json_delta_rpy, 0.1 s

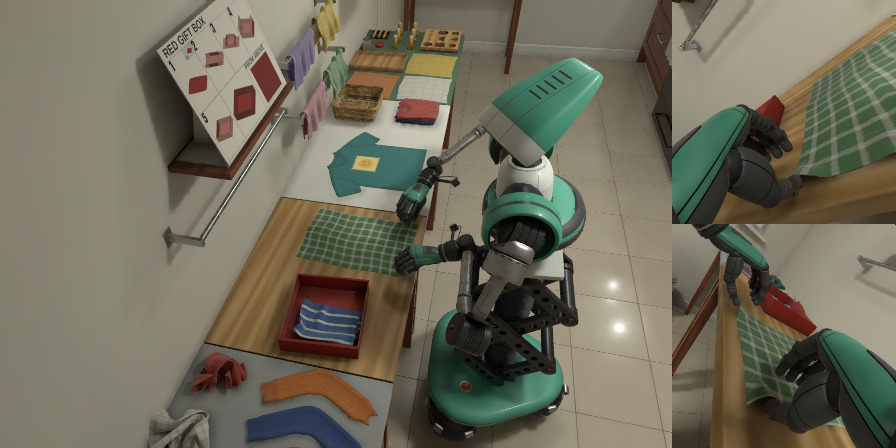R 362 -144 36, 18 45 -88, 33 81 48, 29, tips 15 25 124, 21 68 125, 4 68 125, -12 69 122, -27 71 109. L 347 87 37, 51 11 -86, -84 -17 -52, 28, tips 15 -25 125, 21 -68 125, 4 -69 125, -12 -69 121, -28 -71 109. Base. Camera 209 1222 1303, 22 -70 -68, -97 -26 -6

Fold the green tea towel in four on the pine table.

{"right": {"position": {"x": 0.2, "y": -3.3, "z": 7.2}, "rotation": {"roll": -2.8, "pitch": 1.4, "yaw": -1.3}}, "left": {"position": {"x": -0.6, "y": 0.8, "z": 8.0}, "rotation": {"roll": -0.4, "pitch": 1.9, "yaw": -0.3}}}
